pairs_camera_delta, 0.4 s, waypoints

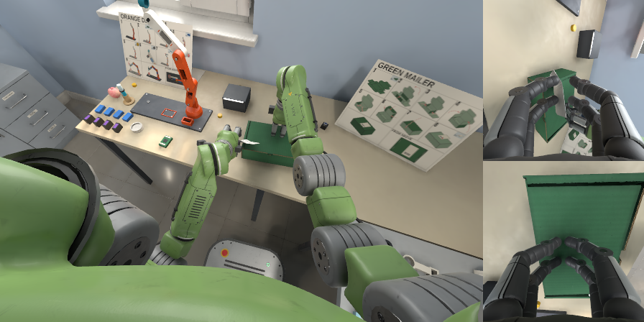R 153 -125 794, 0 49 87, -20 86 -48, 4, tips 18 -10 146, 18 10 147, -18 10 147, -18 -11 147. L -29 -82 690, 17 -32 93, 13 -93 -34, 15, tips 18 16 147, 18 -15 146, -18 -16 146, -18 16 146. Base. Camera 723, 0 -49 -87

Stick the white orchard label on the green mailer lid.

R: position x=+0 y=-1 z=-5 rotation rx=-0.5 ry=+0.0 rz=+0.0 grip=+1 thumb thumb_x=+0 thumb_y=+0 thumb_z=+0 index index_x=+0 index_y=+0 index_z=+0 middle middle_x=+0 middle_y=+0 middle_z=+1 ring ring_x=+0 ring_y=+1 ring_z=+0 | L: position x=-57 y=-7 z=-5 rotation rx=-3.6 ry=-1.5 rz=+0.3 grip=+1 thumb thumb_x=+0 thumb_y=+0 thumb_z=+0 index index_x=+0 index_y=-1 index_z=+1 middle middle_x=+0 middle_y=+0 middle_z=+0 ring ring_x=+0 ring_y=-1 ring_z=+0 | base forward=+0 left=+0 turn_left=+0.0
